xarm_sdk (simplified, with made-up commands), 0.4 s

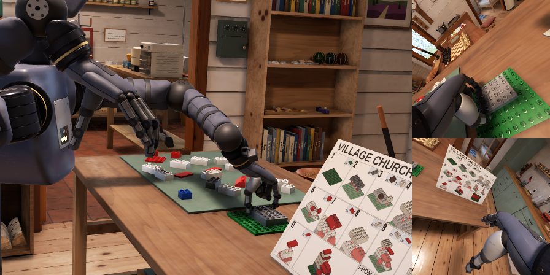R 331 -501 1109, 0 0 -100, 100 0 0, 96, tips 15 -12 123, 21 106 124, 4 106 125, -13 107 122, -28 104 102. L 622 98 826, 0 -2 -100, -90 -43 0, 39, tips 14 -11 124, 13 -85 125, 6 -45 62, -10 -43 56, -22 -41 51. Base. Camera 485 -1348 1295, -1 98 -19, 100 2 5
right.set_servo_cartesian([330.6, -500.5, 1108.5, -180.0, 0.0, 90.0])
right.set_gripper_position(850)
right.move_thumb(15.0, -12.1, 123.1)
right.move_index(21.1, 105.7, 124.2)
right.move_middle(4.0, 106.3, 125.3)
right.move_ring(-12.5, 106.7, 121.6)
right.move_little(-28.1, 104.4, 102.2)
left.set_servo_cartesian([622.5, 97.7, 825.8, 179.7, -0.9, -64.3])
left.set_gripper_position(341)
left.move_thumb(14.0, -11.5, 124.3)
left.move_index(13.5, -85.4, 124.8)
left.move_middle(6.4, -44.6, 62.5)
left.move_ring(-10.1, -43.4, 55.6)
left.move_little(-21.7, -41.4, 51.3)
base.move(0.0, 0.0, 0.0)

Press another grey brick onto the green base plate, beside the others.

right.set_servo_cartesian([330.3, -500.6, 1108.5, -180.0, 0.0, 90.0])
left.set_servo_cartesian([615.1, 111.3, 857.2, 179.8, -0.4, -61.3])
left.set_gripper_position(465)
left.move_thumb(14.9, 3.0, 123.2)
left.move_index(13.7, -97.8, 124.7)
left.move_middle(6.4, -43.6, 67.5)
left.move_ring(-10.1, -41.4, 59.6)
left.move_little(-21.7, -40.4, 53.3)
base.move(-0.1, 0.0, 0.0)
